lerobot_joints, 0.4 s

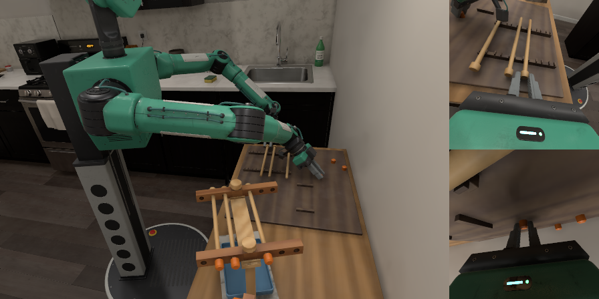R joints 83 7 -119 68 47 -70 113, 770 -86 848, 60 -35 -71, 50 86 0, 17. L joints 83 39 -123 73 -11 58 -117, 602 172 848, -22 -82 -53, -97 26 1, 17. Torso joints 680. Base. Camera 427 -956 1504, -3 86 -51, 100 -2 -8
{"right_j1.pos": 83.4, "right_j2.pos": 7.4, "right_j3.pos": -119.2, "right_j4.pos": 67.9, "right_j5.pos": 46.9, "right_j6.pos": -69.5, "right_j7.pos": 113.0, "right_grip.pos": 15, "left_j1.pos": 82.6, "left_j2.pos": 38.6, "left_j3.pos": -123.4, "left_j4.pos": 72.5, "left_j5.pos": -11.1, "left_j6.pos": 57.6, "left_j7.pos": -117.3, "left_grip.pos": 15, "t1.pos": 679.7, "forward.pos": 0.0, "left.pos": 0.0, "turn_left.pos": 0.0}

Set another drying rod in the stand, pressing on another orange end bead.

{"right_j1.pos": 85.7, "right_j2.pos": 10.8, "right_j3.pos": -117.3, "right_j4.pos": 72.5, "right_j5.pos": 48.9, "right_j6.pos": -71.0, "right_j7.pos": 112.1, "right_grip.pos": 0, "left_j1.pos": 85.5, "left_j2.pos": 40.0, "left_j3.pos": -123.5, "left_j4.pos": 77.1, "left_j5.pos": -12.1, "left_j6.pos": 55.3, "left_j7.pos": -114.3, "left_grip.pos": 0, "t1.pos": 679.8, "forward.pos": -0.2, "left.pos": 0.0, "turn_left.pos": 0.0}
